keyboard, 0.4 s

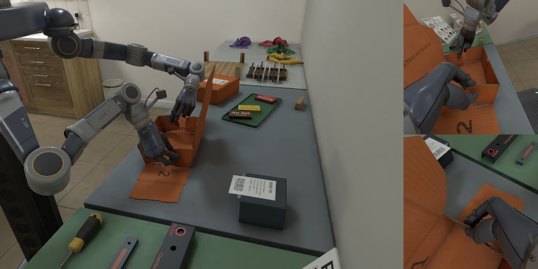R -91 486 742, 53 77 36, 11 35 -93, 0, tips 13 39 124, 24 52 126, 5 55 125, -10 43 56, -22 42 51. L -115 475 987, -42 87 -27, -6 27 96, 0, tips 17 -40 123, 26 -51 125, 6 -53 127, -10 -43 56, -22 -41 51. Base. Camera 539, 0 48 88, 100 1 0

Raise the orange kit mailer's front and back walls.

R> a8 f10 w2 i1 e2 j4 L> d12 f12 w1 k2 e1 l3 thumb -2 1 2
